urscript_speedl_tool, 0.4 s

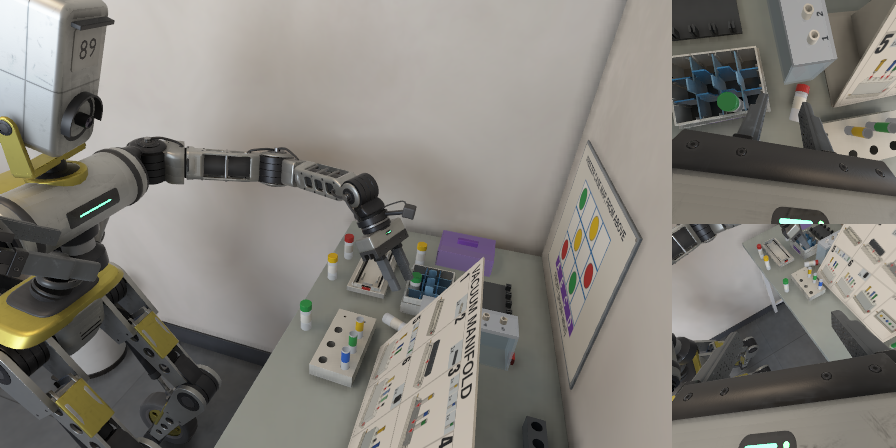R -308 292 414, 56 60 57, 75 -7 -66, 110. L 155 559 719, 45 81 -38, -65 1 -76, 39. Base. Camera 658, 2 51 86, 100 -3 0

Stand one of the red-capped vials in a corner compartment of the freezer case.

speedl(in_tool([0.000, 0.000, 0.000, 0.00, 0.00, 0.00]), a=5) # right
rq_move(0) # right
speedl(in_tool([-0.038, 0.074, 0.053, -0.07, -0.39, 0.10]), a=5) # left
rq_move(165) # left
set_base([0.000, 0.000, 0.000])
